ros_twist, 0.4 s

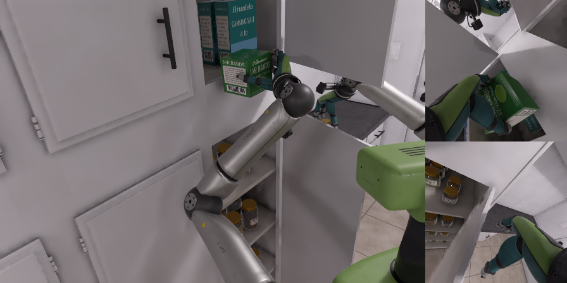R 654 -226 252, 0 0 -100, 100 0 0, 96, tips 15 -12 123, 21 106 124, 4 106 125, -13 107 122, -28 104 102. L 572 68 507, 86 48 14, -49 87 -2, 96, tips 17 8 123, 21 -106 122, 4 -101 126, -12 -101 122, -28 -106 101. Camera -210 387 742, 86 -20 -47, -27 -96 -9

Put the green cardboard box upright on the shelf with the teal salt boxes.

right_twist: {linear: {x: 0.000, y: 0.000, z: 0.000}, angular: {x: 0.00, y: 0.00, z: 0.00}}
right_gripper: {position: 0.096}
right_thumb: {thumb_x: 0.000, thumb_y: 0.000, thumb_z: 0.000}
right_index: {index_x: 0.000, index_y: 0.000, index_z: 0.000}
right_middle: {middle_x: 0.000, middle_y: 0.000, middle_z: 0.000}
right_ring: {ring_x: 0.000, ring_y: 0.000, ring_z: 0.000}
right_little: {little_x: 0.000, little_y: 0.000, little_z: 0.000}
left_twist: {linear: {x: 0.027, y: 0.018, z: 0.092}, angular: {x: 0.00, y: 0.00, z: 0.00}}
left_gripper: {position: 0.081}
left_thumb: {thumb_x: 0.000, thumb_y: 0.000, thumb_z: 0.000}
left_index: {index_x: 0.000, index_y: 0.000, index_z: 0.000}
left_middle: {middle_x: 0.000, middle_y: 0.003, middle_z: 0.000}
left_ring: {ring_x: 0.000, ring_y: 0.000, ring_z: 0.000}
left_little: {little_x: 0.000, little_y: 0.000, little_z: 0.000}
